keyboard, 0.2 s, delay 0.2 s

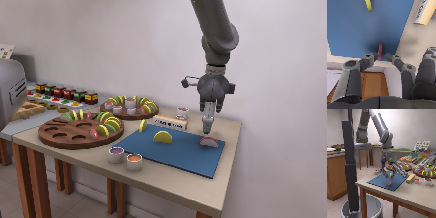R 169 247 656, 2 100 10, 26 -10 96, 17, tips 0 -21 176, 30 120 161, 0 19 179, -30 125 157. Base. Camera 333, 2 29 96, 100 -7 0

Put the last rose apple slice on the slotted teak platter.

> d1 f1 x1
